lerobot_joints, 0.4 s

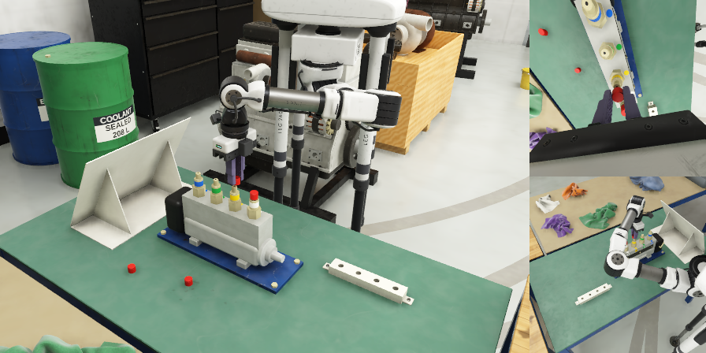R joints -41 101 79 109 76 97 41, 680 -119 251, 0 -1 -100, -93 36 0, 19. Torso joints 666. Base. Camera 1612 250 809, -83 -26 -48, -30 95 1
{"j1.pos": -41.2, "j2.pos": 101.1, "j3.pos": 78.6, "j4.pos": 109.5, "j5.pos": 75.6, "j6.pos": 96.5, "j7.pos": 40.9, "grip.pos": 18, "t1.pos": 666.4, "forward.pos": 0.0, "left.pos": 0.0, "turn_left.pos": 0.0}

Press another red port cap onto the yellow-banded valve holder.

{"j1.pos": -40.4, "j2.pos": 100.7, "j3.pos": 79.3, "j4.pos": 109.8, "j5.pos": 76.1, "j6.pos": 95.9, "j7.pos": 40.1, "grip.pos": 0, "t1.pos": 666.4, "forward.pos": 0.0, "left.pos": 0.0, "turn_left.pos": 0.0}
